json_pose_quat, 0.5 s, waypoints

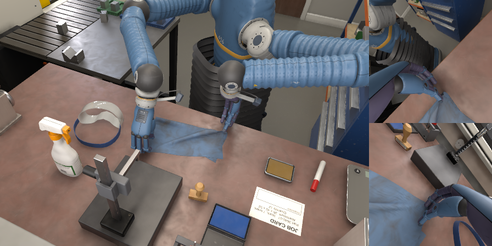R 635 484 19, -12 -14 -98, 62 76 -18, 32, tips 15 19 144, 23 65 142, 6 65 142, -11 65 138. L 354 519 35, 25 23 -94, 70 63 34, 30, tips 15 -19 144, 23 -64 142, 6 -64 142, -10 -61 137. Camera 783 1090 769, -28 -63 -73, -93 37 4
{"right": {"position": [0.635, 0.484, 0.019], "rotation": [0.031, -0.332, -0.939, 0.087], "gripper": 0.032, "thumb": [0.015, 0.019, 0.144], "index": [0.023, 0.065, 0.142], "middle": [0.006, 0.065, 0.142], "ring": [-0.011, 0.065, 0.138]}, "left": {"position": [0.354, 0.519, 0.035], "rotation": [0.068, 0.399, 0.901, 0.156], "gripper": 0.030, "thumb": [0.015, -0.019, 0.144], "index": [0.023, -0.064, 0.142], "middle": [0.006, -0.064, 0.142], "ring": [-0.010, -0.061, 0.137]}}

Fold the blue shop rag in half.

{"right": {"position": [0.634, 0.482, 0.014], "rotation": [0.014, -0.332, -0.942, 0.038], "gripper": 0.035, "thumb": [0.015, 0.018, 0.144], "index": [0.023, 0.070, 0.143], "middle": [0.005, 0.068, 0.143], "ring": [-0.011, 0.066, 0.138]}, "left": {"position": [0.358, 0.526, 0.065], "rotation": [0.054, 0.382, 0.915, 0.118], "gripper": 0.032, "thumb": [0.015, -0.018, 0.144], "middle": [0.006, -0.065, 0.141], "ring": [-0.011, -0.065, 0.137]}}
